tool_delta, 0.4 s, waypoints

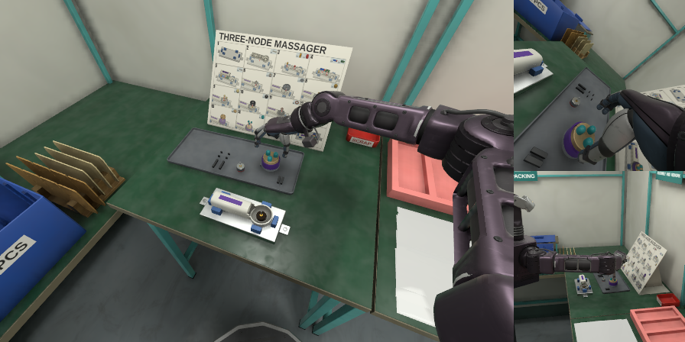R 39 434 458, -14 99 6, -90 -15 42, 69, tips 12 -2 105, 20 80 105, 5 80 105, -8 34 55, -18 33 49. Base. Camera 1313, 0 76 65, 100 0 0

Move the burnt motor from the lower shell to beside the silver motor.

R500500497500500500501t500499500i499502500m500494499r500500500l501500501
